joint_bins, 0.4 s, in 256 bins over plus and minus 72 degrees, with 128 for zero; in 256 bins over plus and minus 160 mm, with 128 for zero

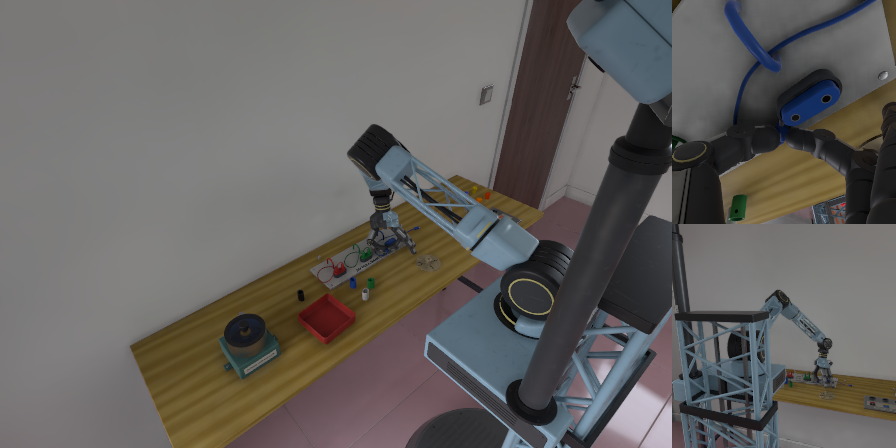R joints -11 67 -40 88 46 59 84, 701 -170 17, -25 8 -96, -63 -77 10, 5, tips 0 -16 157, 30 109 169, 0 12 160, -30 104 172. Torso joints 588. Base. Camera -171 717 1051, 65 -48 -59, -62 -79 -5

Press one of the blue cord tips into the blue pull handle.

128 127 127 128 129 129 131 0 128 128 128 128 122 131 128 128 128 128 126 129 128 128 128 128
